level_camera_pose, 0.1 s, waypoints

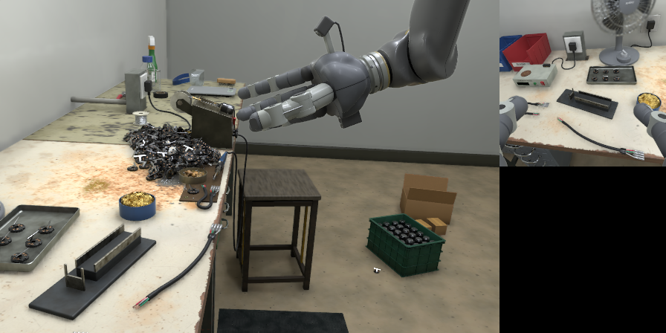R 18 160 670, -92 35 -18, -13 18 98, 126, tips 0 -77 176, 30 120 161, 0 72 178, -30 120 161. Camera 1169, 2 34 94, 100 -5 0
R504540418408535482487518598126t500500500i500500500m500500500r500500500

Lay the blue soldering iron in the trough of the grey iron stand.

R504541427409539490501526597110t500506500i500504497m500488500r500504497
